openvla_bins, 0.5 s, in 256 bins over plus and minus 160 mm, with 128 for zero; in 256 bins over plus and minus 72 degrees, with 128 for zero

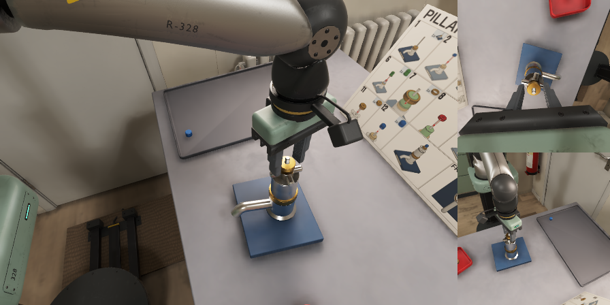R 98 15 436, 8 64 76, -86 44 -28, 39. Base. Camera 530, -9 -64 -76

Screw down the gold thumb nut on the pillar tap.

128 128 128 122 82 72 92 128 128 128
